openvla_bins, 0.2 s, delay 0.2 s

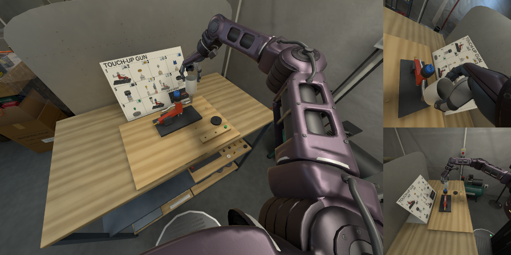R -3 -211 554, 2 64 77, -97 -17 16, 49, tips 12 7 105, 20 68 106, 6 68 106, -9 34 55, -18 32 50. Base. Camera 1379, 0 -64 -77

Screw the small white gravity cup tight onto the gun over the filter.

128 128 129 128 176 187 99 128 127 128 127 126 128 127 127 128 128 128 127 128 129 127 128 128 128
